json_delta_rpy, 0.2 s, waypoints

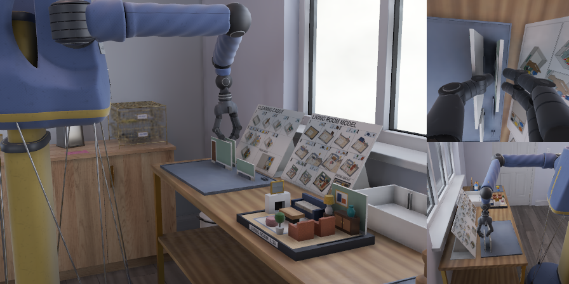R 693 270 130, 5 2 -100, 98 21 6, 16, tips 0 -20 177, 15 18 178, -15 18 178. Base. Camera 196 -1858 508, 19 96 -18, 98 -20 -2

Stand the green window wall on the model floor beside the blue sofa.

{"arm": {"position": {"x": -0.1, "y": 0.0, "z": 0.1}, "grip": 0.05, "thumb": {"thumb_x": 0.0, "thumb_y": 5.0, "thumb_z": 0.0}, "index": {"index_x": 0.0, "index_y": -5.0, "index_z": 0.0}, "middle": {"middle_x": 0.0, "middle_y": -5.0, "middle_z": 0.0}}}
